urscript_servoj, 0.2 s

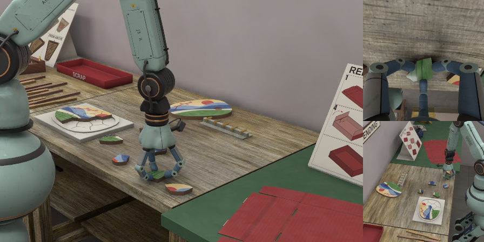R joints 40 33 129 23 13 50, 260 -244 8, 0 0 -100, -37 -93 0, 37, tips 0 -27 132, 23 13 133, -23 13 132. Torso joints 277. Base. Camera -548 -1307 660, 60 72 -35, 77 -64 1
servoj([0.6991, 0.5775, 2.2474, 0.3995, 0.2307, 0.8656])
rq_move(188)
set_thumb([0.000, -0.027, 0.132])
set_index([0.023, 0.013, 0.133])
set_middle([-0.023, 0.013, 0.132])
set_torso([0.277])
set_base([0.000, 0.000, 0.0000])

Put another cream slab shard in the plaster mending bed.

servoj([0.6992, 0.5761, 2.2477, 0.3978, 0.2316, 0.8673])
rq_move(215)
set_thumb([0.000, -0.023, 0.131])
set_index([0.017, 0.010, 0.130])
set_middle([-0.018, 0.010, 0.130])
